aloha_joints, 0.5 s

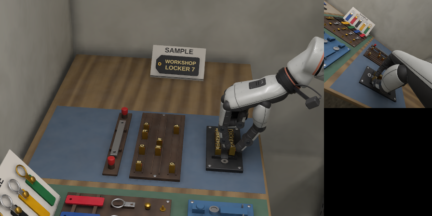R joints 36 -19 130 35 57 -97, 483 -114 51, 15 6 -99, 94 30 16, 1, tips 22 50 176, 23 80 178, 9 65 89, -14 60 80, -31 59 73. Torso joints 285. Base. Camera 212 959 799, 34 -79 -51, -91 -41 3
[0.620, -0.324, 2.273, 0.617, 1.003, -1.688, 0.01, 0.022, 0.050, 0.176, 0.023, 0.080, 0.178, 0.009, 0.065, 0.089, -0.014, 0.060, 0.080, -0.031, 0.059, 0.073, 0.285, 0.000, 0.000, 0.000]

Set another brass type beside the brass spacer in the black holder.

[0.616, -0.309, 2.268, 0.615, 0.983, -1.663, 0.00, 0.023, 0.061, 0.173, 0.024, 0.070, 0.175, 0.009, 0.064, 0.089, -0.014, 0.060, 0.080, -0.030, 0.059, 0.073, 0.285, 0.000, 0.000, 0.000]
